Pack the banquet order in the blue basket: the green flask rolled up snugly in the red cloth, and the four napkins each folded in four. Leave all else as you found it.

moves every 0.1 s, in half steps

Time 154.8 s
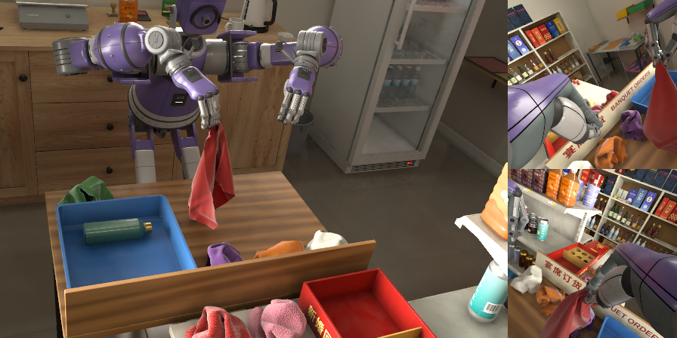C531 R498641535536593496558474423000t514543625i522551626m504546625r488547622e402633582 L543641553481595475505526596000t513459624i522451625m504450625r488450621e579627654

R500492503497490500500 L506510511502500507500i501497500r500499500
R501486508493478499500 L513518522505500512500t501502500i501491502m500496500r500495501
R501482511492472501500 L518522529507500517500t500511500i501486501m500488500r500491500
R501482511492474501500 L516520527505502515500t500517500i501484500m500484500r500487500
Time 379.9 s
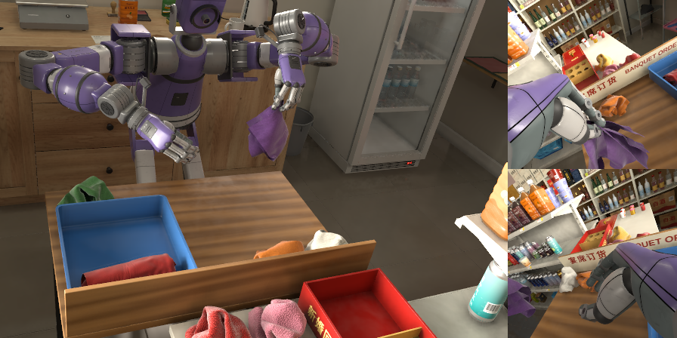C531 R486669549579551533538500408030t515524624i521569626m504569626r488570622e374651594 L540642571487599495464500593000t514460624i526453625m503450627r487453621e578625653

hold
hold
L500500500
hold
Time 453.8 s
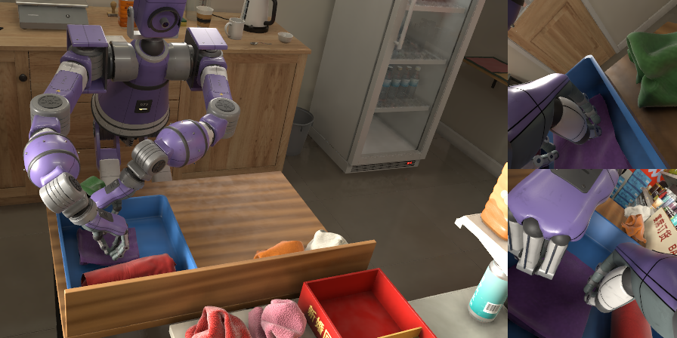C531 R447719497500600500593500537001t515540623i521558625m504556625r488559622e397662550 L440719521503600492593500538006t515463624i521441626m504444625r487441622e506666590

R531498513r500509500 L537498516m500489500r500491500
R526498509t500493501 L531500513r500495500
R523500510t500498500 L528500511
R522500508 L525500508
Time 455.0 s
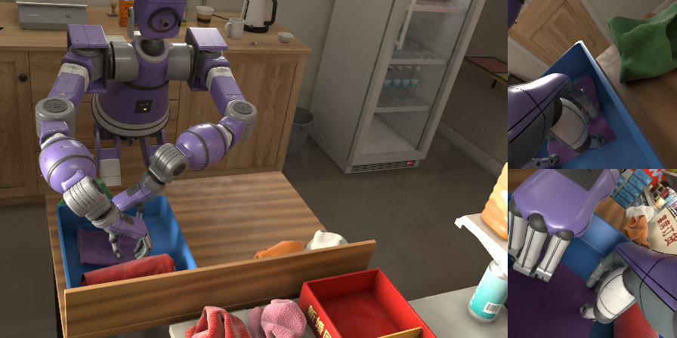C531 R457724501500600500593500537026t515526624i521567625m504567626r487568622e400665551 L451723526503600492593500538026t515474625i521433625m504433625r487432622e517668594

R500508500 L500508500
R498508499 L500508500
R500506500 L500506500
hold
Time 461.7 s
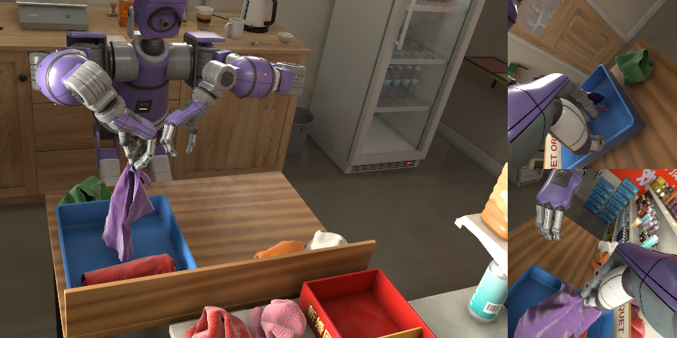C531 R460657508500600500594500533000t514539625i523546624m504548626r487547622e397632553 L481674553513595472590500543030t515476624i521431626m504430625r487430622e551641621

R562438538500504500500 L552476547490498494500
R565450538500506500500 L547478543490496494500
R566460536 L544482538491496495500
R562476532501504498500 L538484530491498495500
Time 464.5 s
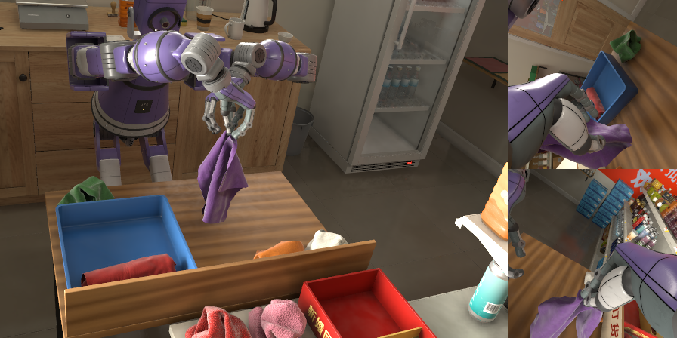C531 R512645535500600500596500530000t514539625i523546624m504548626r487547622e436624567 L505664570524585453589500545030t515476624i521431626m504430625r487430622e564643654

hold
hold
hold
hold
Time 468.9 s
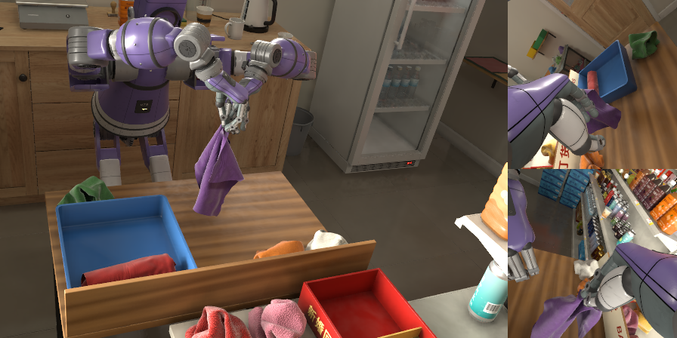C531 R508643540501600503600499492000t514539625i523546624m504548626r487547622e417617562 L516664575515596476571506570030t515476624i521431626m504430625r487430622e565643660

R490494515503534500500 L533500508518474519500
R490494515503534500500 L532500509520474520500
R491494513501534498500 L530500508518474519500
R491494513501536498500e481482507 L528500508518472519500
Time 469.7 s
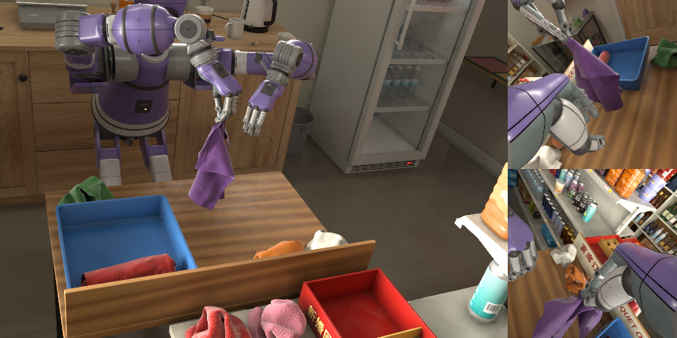C531 R505642545503600504585500448000t514539625i523546624m504548626r487547622e409610564 L526664578492600502541502591030t515476624i521431626m504430625r487430622e565644663

R495496512500532500500e503496503 L522502506506476527500
R495496512500530500500e504500501 L523502504504478530500
R495496512500530500500e507502501 L523502501501478530500
R496498510501530498500e508504499 L524506500501478530500
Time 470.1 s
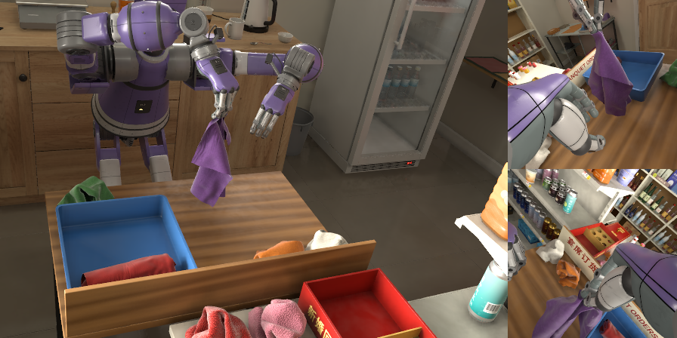C531 R503641548505600504569499428000t514539625i523546624m504548626r487547622e410610564 L530664579469595501522506597030t515476624i521431626m504430625r487430622e565647669

R496496510501530498500e511504499 L523508498501478530500
R496496510500530500500e514504499 L521508497501478530500
R495498509500530500500e518504500 L522508496502476531500
R496498510500530500500e518506500 L522508493502478531500
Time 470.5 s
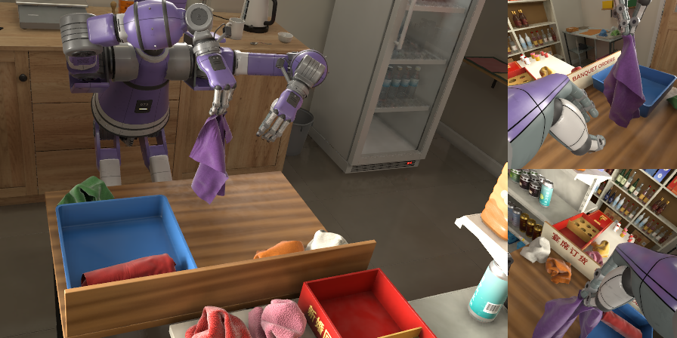C531 R503640550506600503553499415000t514539625i523546624m504548626r487547622e413611564 L534666578449586496504507600030t515476624i521431626m504430625r487430622e565649674

R496498510501530498500e520506501 L519510493501478530500
R498498509501530498500e519500506 L519510493501478530500
R496498507500530500500 L519512493501478530500
R496496507500530500500 L518512489502478531500
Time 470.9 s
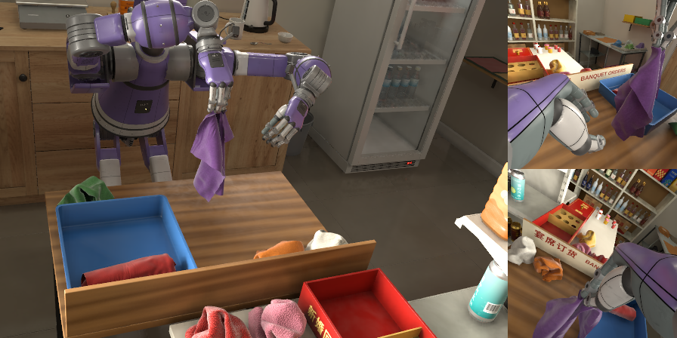C531 R502639551508600502533499406000t514539625i523546624m504548626r487547622e416611565 L538667576433574487488506599030t515476624i521431626m504430625r487430622e564651678

R498496506500530500500 L515512489502476531500
R499498504501530498500 L513514488502476531500
R499498504501528498500 L512512489501478530500
R499500504500518500500 L509508492500486518500
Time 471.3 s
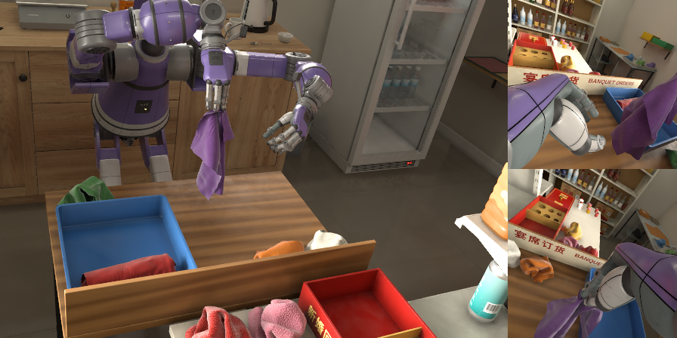C531 R502639552509600501515500401000t514539625i523546624m504548626r487547622e420609568 L539669574423560478473501596030t515476624i521431626m504430625r487430622e564653681

hold
hold
hold
hold
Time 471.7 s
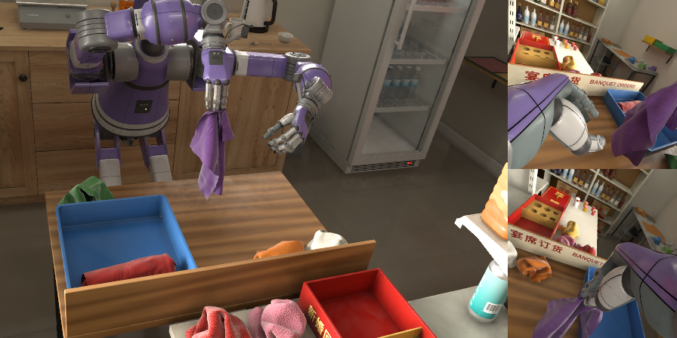C531 R502639552509600500512499401000t514539625i523546624m504548626r487547622e421609569 L540669573422557476470500596030t515476624i521431626m504430625r487430622e564653682

hold
hold
hold
hold
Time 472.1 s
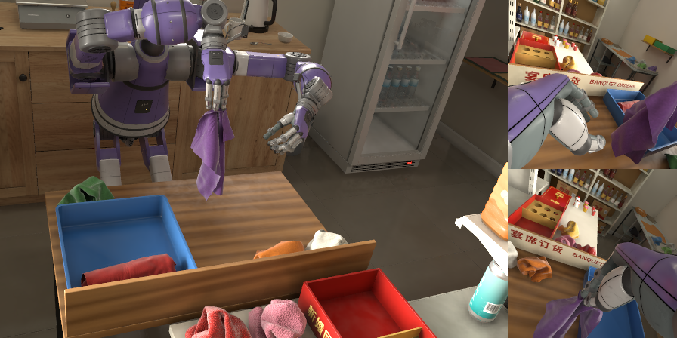C531 R502639552509600500512499401000t514539625i523546624m504548626r487547622e421609569 L540669573422558476471500596030t515476624i521431626m504430625r487430622e564653682

hold
hold
hold
hold
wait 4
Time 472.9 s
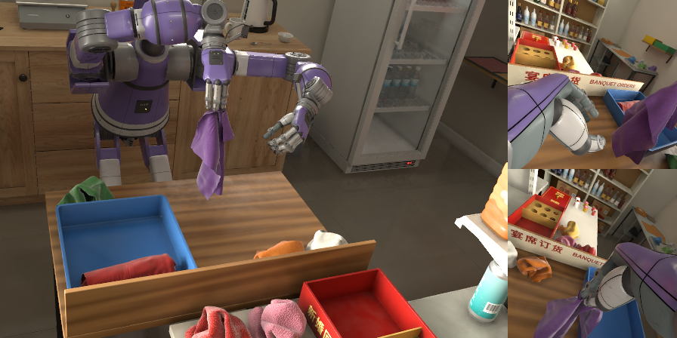C531 R502639552509600500512499401000t514539625i523546624m504548626r487547622e421609569 L540669573422558476471500596030t515476624i521431626m504430625r487430622e564653682

hold
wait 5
Re500500500 Le501512498
hold
hold
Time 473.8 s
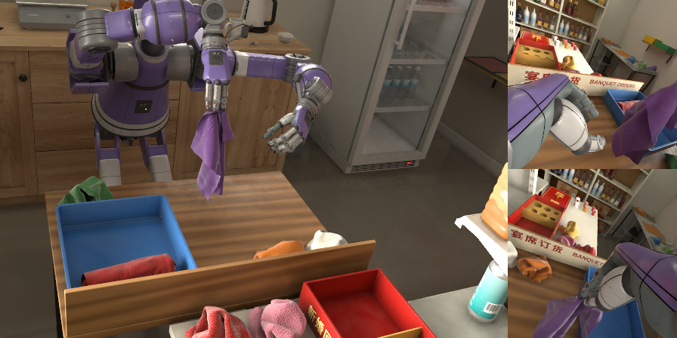C531 R502639552509600500512499401000t514539625i523546624m504548626r487547622e421609569 L540670573422558476471499596030t515476624i521431626m504430625r487430622e564655681

Re500500500 Le500512497
hold
Re500500500 Le500518497
L500498500
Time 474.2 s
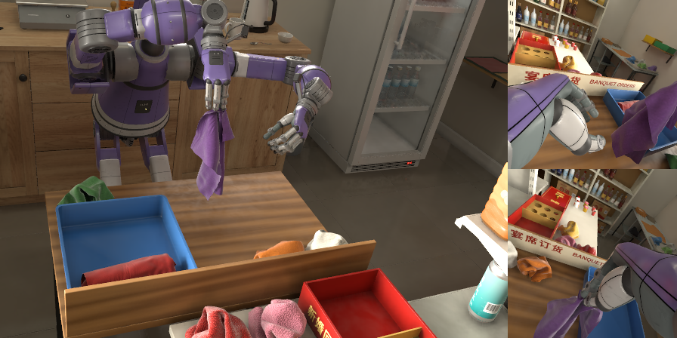C531 R502639552509600500512499401000t514539625i523546624m504548626r487547622e421609569 L540669573422558476471500596030t515476624i521431626m504430625r487430622e564657681

Le498520496
hold
Le499526492
R500500497 L498498499e499526492
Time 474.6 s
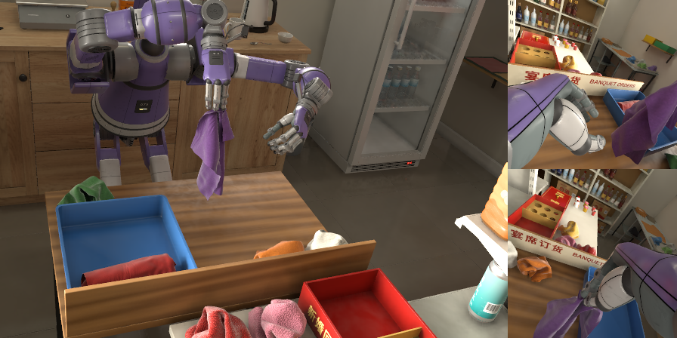C531 R502639552509600500512499401000t514539625i523546624m504548626r487547622e421609568 L540669573422558476471500596030t515476624i521431626m504430625r487430622e564661680

R501500487500510497500 L488504492498494506500e497530497
R500504473500520494500 L478506483492488512500e496516507
R499508467500526494500 L470512477491484516500e498502509
R499508465497528495500 L467512474490482515500e498500509
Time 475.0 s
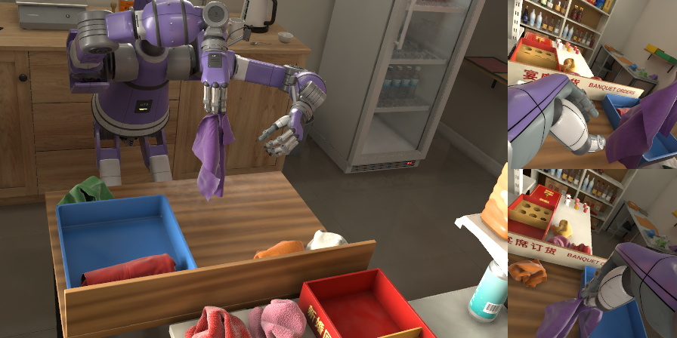C531 R502640548511599499501499400000t514539625i523546624m504548626r487547622e422609569 L536670570420551469464501593030t515476624i521431626m504430625r487430622e563664681

R500508463497530495500 L467514474490482515500e499500504
R500506463498528493500 L468514475491482516500e499506502
R500508463498528493500 L468514475490480518500
R500506463497528495500 L467512474490480518500
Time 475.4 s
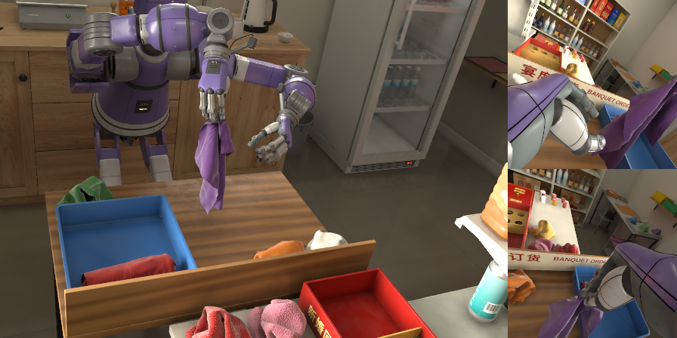C531 R502641540515599495481498402000t514539625i523546624m504548626r487547622e425610569 L529673564420540455452503587030t515476624i521431626m504430625r487430622e563665681

R499508465497528495500 L466512475491482516500
R500506463498528493500 L466512475491482516500
R500506463498528493500 L464512474490484515500
R502508464497528495500 L464512474488484516500
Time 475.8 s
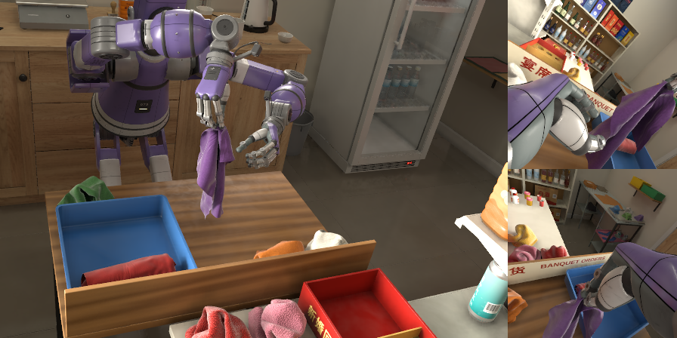C531 R502642532518598490461498408000t514539625i523546624m504548626r487547622e430612570 L522675558423527443441502581030t515476624i521431626m504430625r487430622e562671678

R502508464495528493500 L467512474490482518500
R502506464495528493500 L470512474491480516500e458614466
R499506465498528493500 L468512472491480516500e445616463
R499508465498528493500 L467512474490480515500e433614461
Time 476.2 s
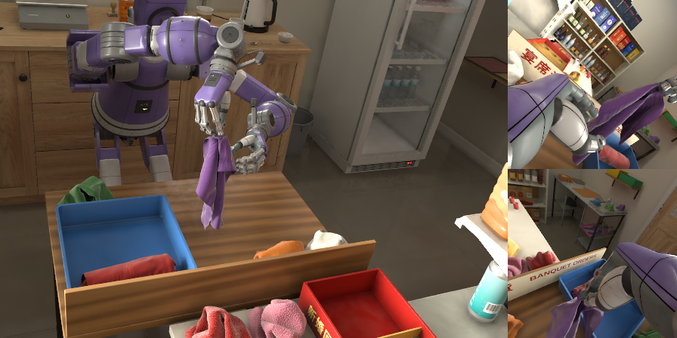C531 R502644526520597485446498416000t514539625i523546624m504548626r487547622e435615571 L516676553427516433432500574030t515476624i521431626m504430625r487430622e554693671

R500508463498528493500 L467514474490480518500e422608459
R500508463497528495500 L467514474491482516500
R501504474498520496500 L476508482494488510500
R501502490498508499500 L490502494496494505500
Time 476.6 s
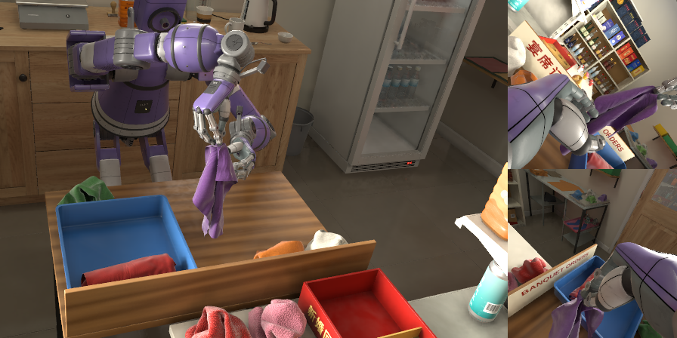C531 R502645518521596480430500429000t514539625i523546624m504548626r487547622e443619574 L510679547436503423423496564030t515476624i521431626m504430625r487430622e540712664

hold
L500500500
R500500500
hold
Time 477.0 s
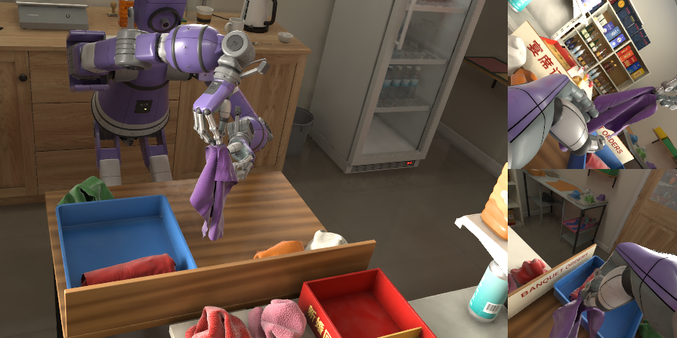C531 R502645518521596479429500429000t514539625i523546624m504548626r487547622e443619574 L509679547437502423423496563030t515476624i521431626m504430625r487430622e538713664

hold
hold
hold
hold
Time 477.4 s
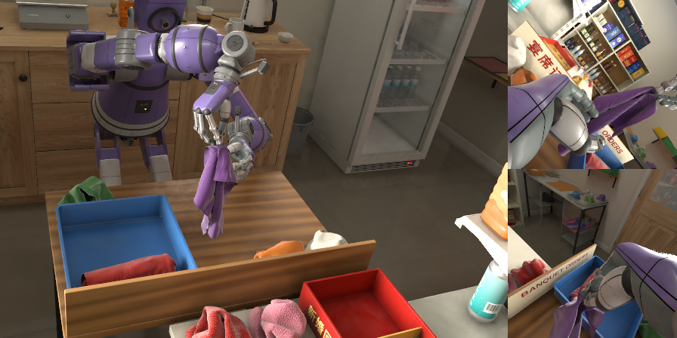C531 R502645518521596479429500429000t514539625i523546624m504548626r487547622e443619574 L509679547437502423423496563030t515476624i521431626m504430625r487430622e539713664

hold
hold
hold
hold
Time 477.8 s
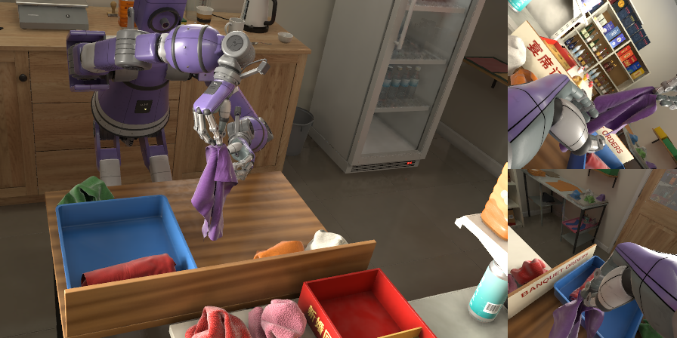C531 R502645518521596479429500429000t514539625i523546624m504548626r487547622e443619574 L509679547437502423423496563030t515476624i521431626m504430625r487430622e539713664

hold
hold
hold
hold
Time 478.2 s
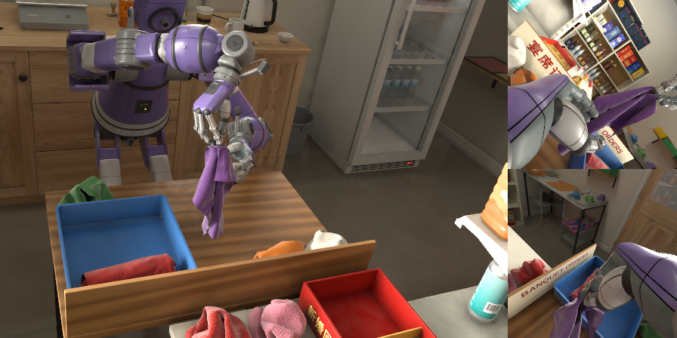C531 R502645518521596479429500429000t514539625i523546624m504548626r487547622e443619574 L509679547437502423423496563030t515476624i521431626m504430625r487430622e539713664

hold
hold
hold
hold
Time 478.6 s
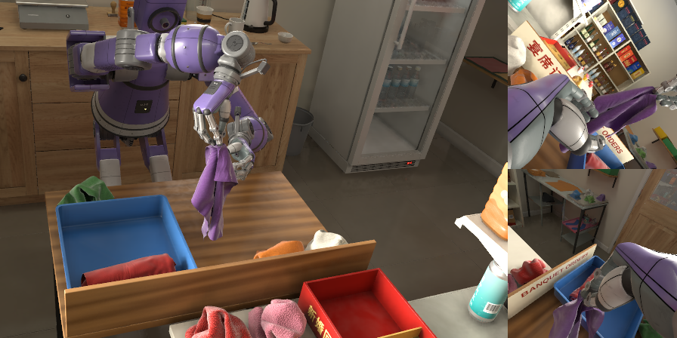C531 R502645518521596479429500429000t514539625i523546624m504548626r487547622e443619574 L509679547437502423423496563030t515476624i521431626m504430625r487430622e539713664

hold
hold
hold
hold
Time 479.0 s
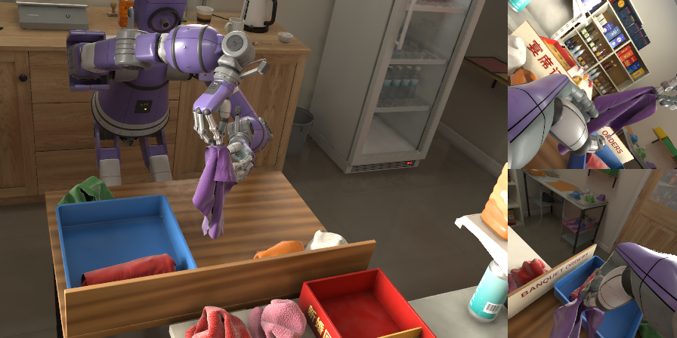C531 R502645518521596479429500429000t514539625i523546624m504548626r487547622e443619574 L509679547437502423423496563030t515476624i521431626m504430625r487430622e539713664

hold
hold
hold
hold
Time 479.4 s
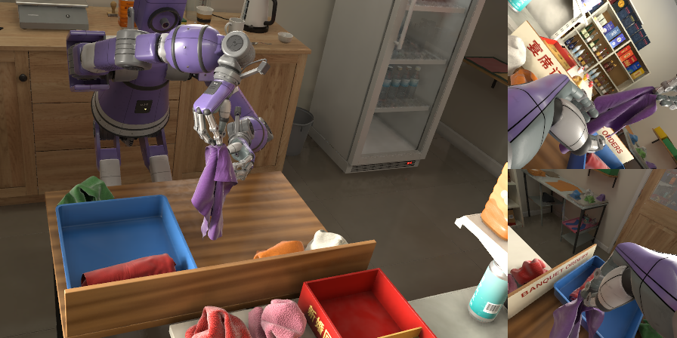C531 R502645518521596479429500429000t514539625i523546624m504548626r487547622e443619574 L509679547437502423423496563030t515476624i521431626m504430625r487430622e539713664

hold
hold
hold
hold
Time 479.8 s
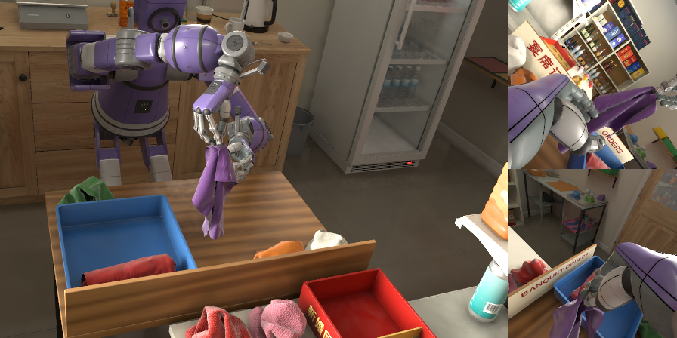C531 R502645518521596479429500429000t514539625i523546624m504548626r487547622e443619574 L509679547437502423423496563030t515476624i521431626m504430625r487430622e539713664

hold
hold
hold
hold
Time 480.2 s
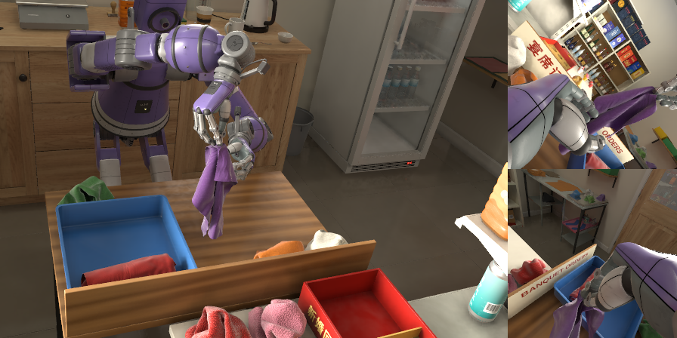C531 R502645518521596479429500429000t514539625i523546624m504548626r487547622e443619574 L509679547437502423423496563030t515476624i521431626m504430625r487430622e539713664

hold
hold
hold
hold
hold
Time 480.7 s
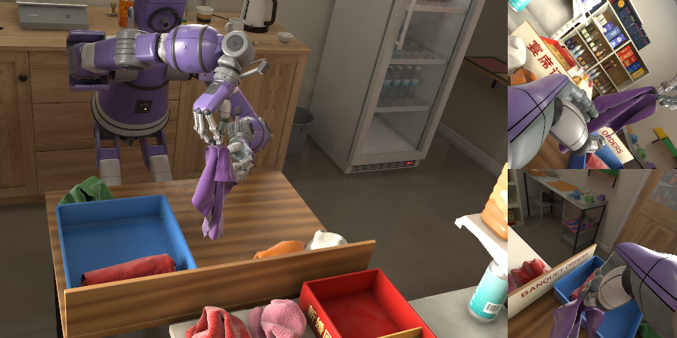C531 R502645518521596479429500429000t514539625i523546624m504548626r487547622e443619574 L509679547437502423423496563030t515476624i521431626m504430625r487430622e539713664

hold
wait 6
L489500488500492500500
L477500478498486499500
L468500470498482499500
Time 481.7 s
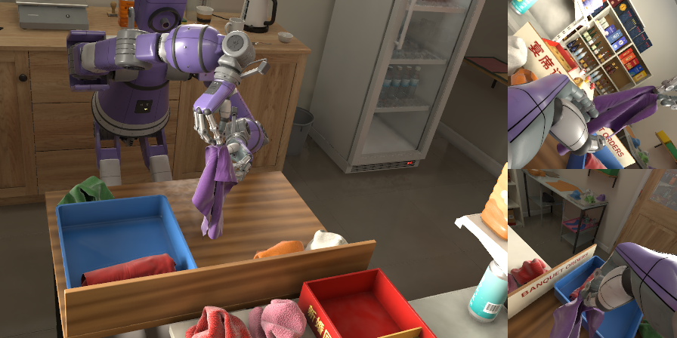C531 R502645518521596479429500429000t514539625i523546624m504548626r487547622e443619574 L508679545440501420420497560030t515476624i521431626m504430625r487430622e534717660

L471500469498482499500
L475500473498482499500
L478500476498482499500
L481500476498488499500
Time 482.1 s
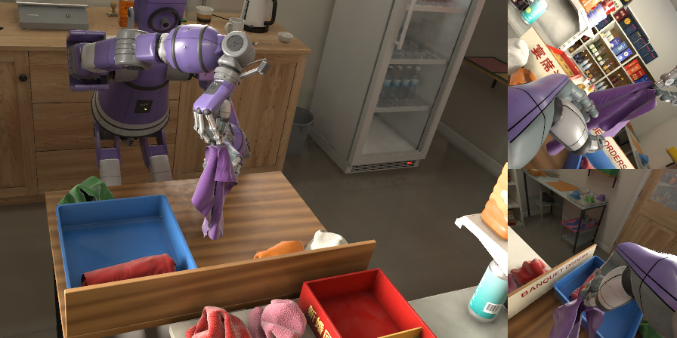C531 R502645518521596479429500429000t514539625i523546624m504548626r487547622e443619574 L503679539451501413413498549030t515476624i521431626m504430625r487430622e519724651

L485500474498494499500
L487500475
L488500477500498500500e490498478
L490500478
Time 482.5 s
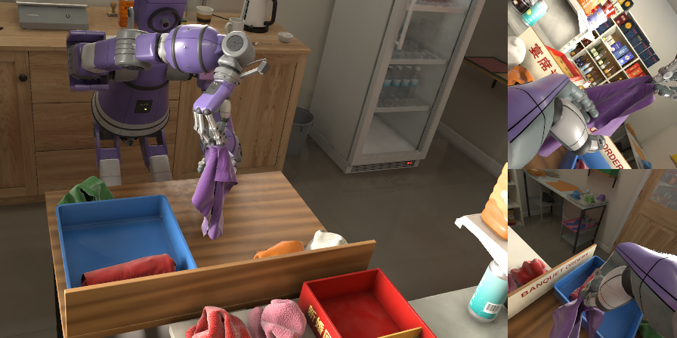C531 R502645518521596479429500429000t514539625i523546624m504548626r487547622e443619574 L500678534454501411411499546030t515476624i521431626m504430625r487430622e514725645

L491502479
L491500479
L494500479
L496500480
